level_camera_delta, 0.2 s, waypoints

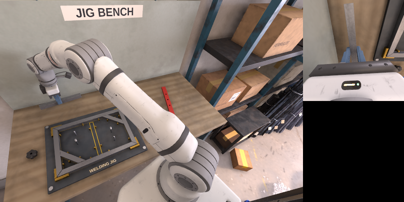R -425 612 524, 0 100 0, 55 0 -84, 20. Base. Camera 671, 8 73 68, 99 -12 0

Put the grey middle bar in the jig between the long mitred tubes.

R526477480500481500481 B500500500
